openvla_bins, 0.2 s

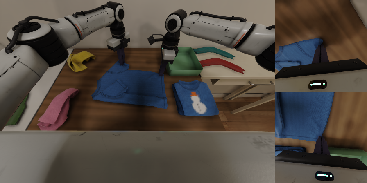R 140 -111 550, 0 56 83, 10 -82 56, 2. L -101 -188 598, -3 56 83, 57 -68 47, 3. Base. Head 0 58. Camera 424, 0 -53 -85

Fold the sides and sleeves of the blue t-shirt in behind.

128 128 126 128 128 128 4 128 127 125 128 128 127 4 128 128 128 128 128
